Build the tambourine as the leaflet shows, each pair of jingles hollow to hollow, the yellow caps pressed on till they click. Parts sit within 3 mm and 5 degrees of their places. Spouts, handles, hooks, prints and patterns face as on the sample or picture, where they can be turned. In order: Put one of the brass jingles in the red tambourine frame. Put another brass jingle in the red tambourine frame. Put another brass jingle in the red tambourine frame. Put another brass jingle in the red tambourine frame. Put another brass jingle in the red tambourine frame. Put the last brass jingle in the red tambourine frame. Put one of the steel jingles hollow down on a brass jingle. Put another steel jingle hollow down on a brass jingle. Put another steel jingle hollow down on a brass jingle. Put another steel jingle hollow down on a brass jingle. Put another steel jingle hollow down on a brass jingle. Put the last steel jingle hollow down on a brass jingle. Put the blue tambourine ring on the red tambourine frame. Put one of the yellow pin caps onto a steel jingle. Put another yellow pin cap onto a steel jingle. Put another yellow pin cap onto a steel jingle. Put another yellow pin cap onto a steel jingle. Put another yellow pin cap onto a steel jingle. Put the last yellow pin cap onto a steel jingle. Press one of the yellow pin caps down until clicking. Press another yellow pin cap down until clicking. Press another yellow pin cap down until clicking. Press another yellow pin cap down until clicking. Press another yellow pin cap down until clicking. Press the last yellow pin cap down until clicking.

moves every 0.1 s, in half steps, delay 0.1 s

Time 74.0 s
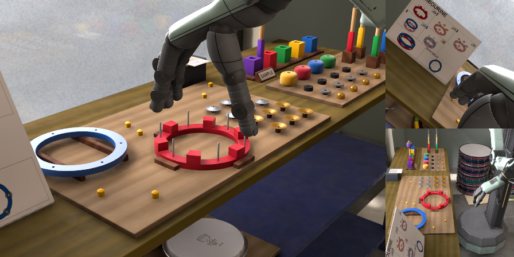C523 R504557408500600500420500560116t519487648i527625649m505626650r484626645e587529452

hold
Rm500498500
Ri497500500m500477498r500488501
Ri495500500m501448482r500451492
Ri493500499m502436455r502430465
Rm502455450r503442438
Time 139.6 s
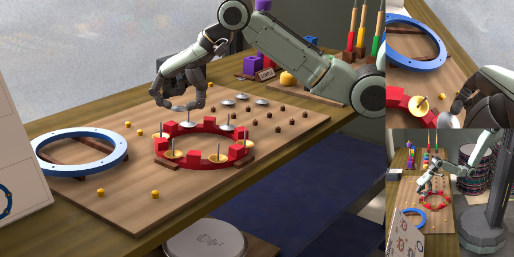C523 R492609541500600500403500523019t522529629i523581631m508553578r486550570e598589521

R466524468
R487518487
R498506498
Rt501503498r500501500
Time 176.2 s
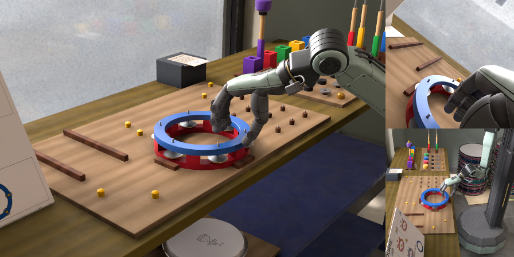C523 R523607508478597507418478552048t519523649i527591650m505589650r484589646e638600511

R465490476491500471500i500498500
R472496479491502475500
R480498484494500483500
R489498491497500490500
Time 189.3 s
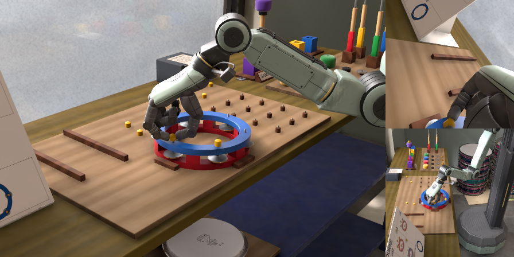C523 R490614510500600500400500502003t522540628i524568631m508554578r486551569e600591512

hold
hold
R500502500t500501500i500498499
Rt499500500i500499500
Rt500499500i500501500
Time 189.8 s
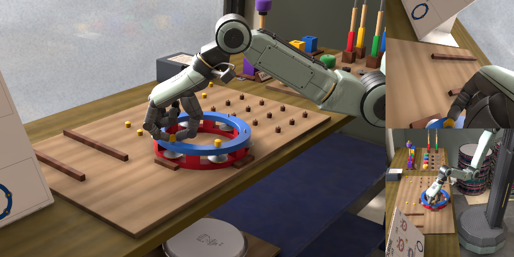C523 R490615510500600500400500502003t523539629i524568631m508554578r486551569e600591512

hold
Rt501499500i500502500
Rt500499500
Rt500495500i499505500m500500501r500500501
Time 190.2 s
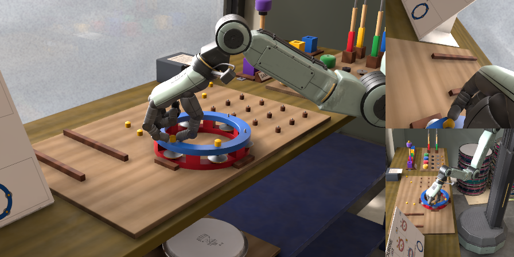C523 R490615510500600500400500502005t523538629i524570631m508554578r486551569e600591512

R498498502t500492501i499509499m500499505r500499505
R496482504t500495500i499508500m500499508r500499506
R493466511500498500500t500499500m500499508r500499506
R479470532500492500500t500502499m500500506r500499505
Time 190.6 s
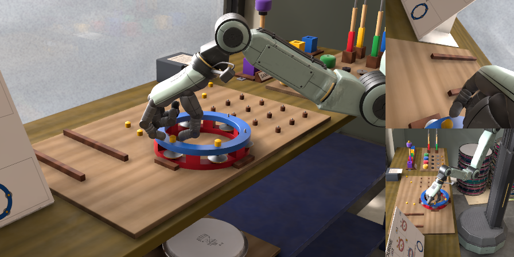C523 R490613511500600500400500502015t523531629i523578630m508553583r486550573e599590513

R470486552500486500500r500499504
R464498558500478500500
R464506558500470500500
R459512567500466500500r500500501
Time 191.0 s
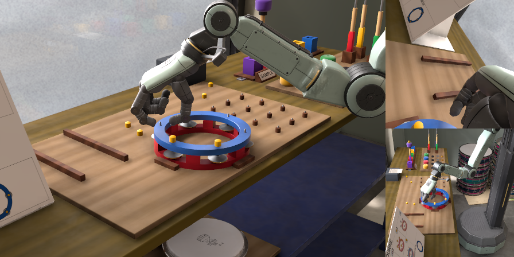C523 R484610520500600500400500491014t522533628i523579631m508553589r486548579e592587518

R454516574500466500500
R459516565498466502500
R470516552498468502500
R471526549500478502500
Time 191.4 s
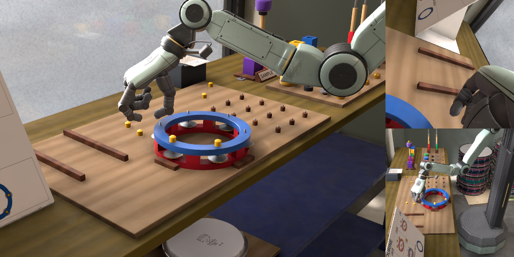C523 R475613535500600500406500465014t523533628i523579631m508553589r486548580e582578528

R471536549500488502500
R480542534
R488542517
R496526504
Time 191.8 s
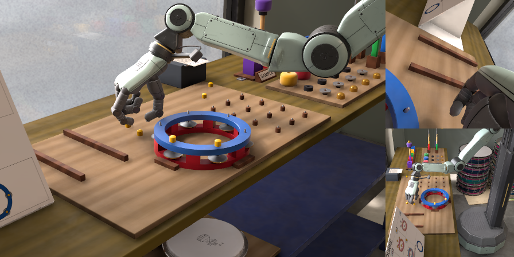C523 R469620545500600499411500454014t523533628i523579631m508553589r486548580e575571535

hold
hold
hold
R500514498t500501501i500498500
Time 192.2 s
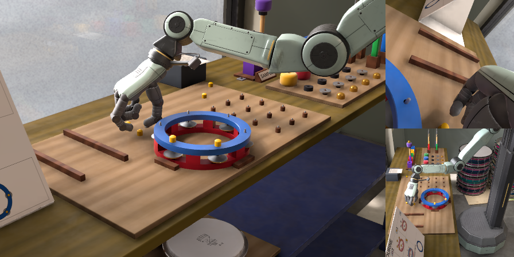C523 R469623545500600500411499455014t523533628i523579631m508553589r486548580e575571535

R500526498t500505501i501495500
R502522498i501495500
R500510500i501495500
R500506500i500495500
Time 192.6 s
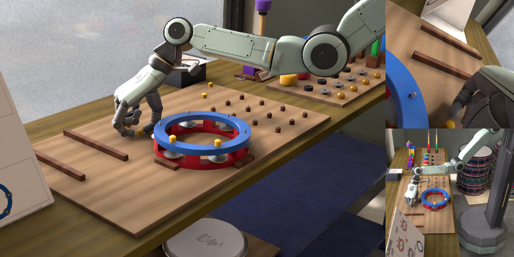C523 R469627545500600500411499455008t523537629i524575631m508553589r486548580e575571535

Ri500495500
Rt499502499i500495500
Rt500503499i501495500
Rt500500499i500499500
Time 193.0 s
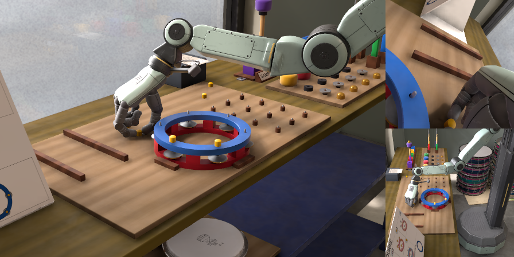C523 R469627545499600500411499455004t522539629i524570630m508553589r486548580e575571535

Rt500502499i500499499m500500499r500500498
Ri500498498m500500496r500500496
R502500500t501504499i501497499
R500492500m500500496r500500496
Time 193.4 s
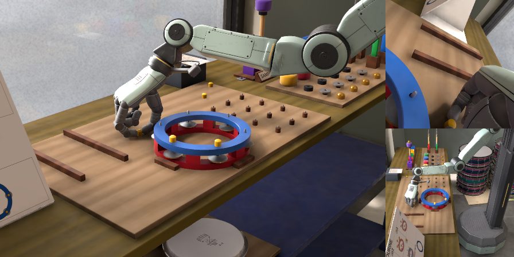C523 R469628545499600500411499455003t522539628i524569630m508553588r486549578e575571535

R500482500m500500496r500500497
R506462495i500496499m500500496r500500497
R513446489500502500500t500502499i500497499m500500496r500501497
R524446477500510500500i500498499m500500498
